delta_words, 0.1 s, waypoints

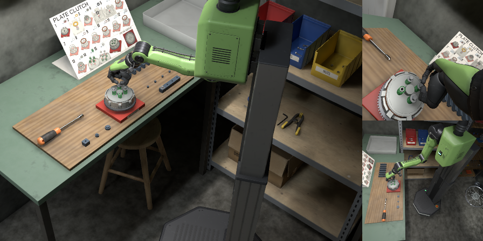R -209 1349 1635, 0 100 0, -88 0 47, 0, tips 15 36 106, 21 55 108, 7 45 70, -10 42 62. Base. Camera 2317, 3 69 73, 100 -4 0

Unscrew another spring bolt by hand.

R down 1 tipaway 0t499509496i501492497m500500499r500500500 B500500500
